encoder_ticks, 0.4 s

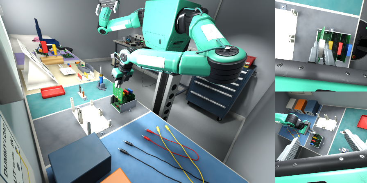R joints 62 45 -27 139 -97 88 43, 445 -124 534, 45 62 -64, 67 -71 -23, 110. L joints 62 54 -86 121 -110 61 -11, 466 151 168, 8 -37 -93, -98 -20 0, 11. Torso joints 799. Camera 732 740 505, -50 -71 -49, -85 51 13
2750,2560,1738,3633,944,3049,2543,110,2752,2657,1064,3422,793,2737,1918,11,799

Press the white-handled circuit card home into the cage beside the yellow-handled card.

2750,2560,1738,3634,944,3050,2543,110,2747,2658,1062,3423,788,2734,1919,0,799
